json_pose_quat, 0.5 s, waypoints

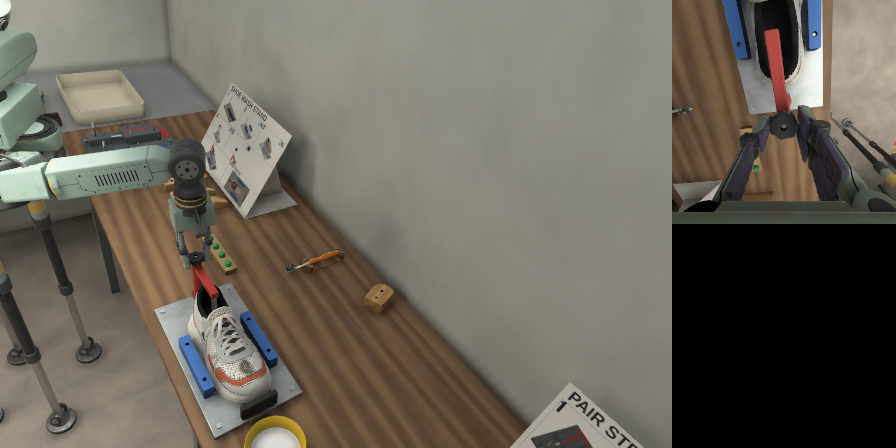R 666 -305 181, 1 -1 -100, -92 -38 0, 34. Base. Camera 826 -1104 916, 14 78 -61, 99 -8 13
{"arm": {"position": [0.666, -0.305, 0.181], "rotation": [0.001, 0.831, -0.557, 0.004], "gripper": 0.034}, "base": [0.000, 0.000, 0.000]}

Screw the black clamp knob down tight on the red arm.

{"arm": {"position": [0.663, -0.305, 0.181], "rotation": [0.003, 0.422, -0.907, 0.003], "gripper": 0.022}}
